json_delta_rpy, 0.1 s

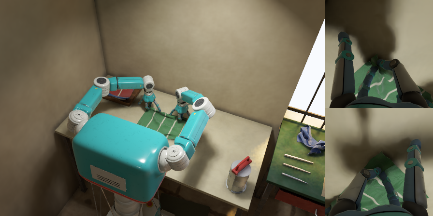R 556 -109 22, 0 -1 -100, -100 -1 0, 0, tips 0 -2 122, 82 0 119, 0 7 123, -75 0 122. L 559 122 23, 0 0 -100, 100 0 0, 0, tips 0 4 121, 80 0 120, 0 -9 122, -77 0 122. Base. Camera -716 -554 1460, 64 29 -71, 41 -91 0

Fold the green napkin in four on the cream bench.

{"right": {"position": {"x": -0.2, "y": 0.0, "z": 12.8}}, "left": {"position": {"x": 0.0, "y": -0.1, "z": 12.5}}}
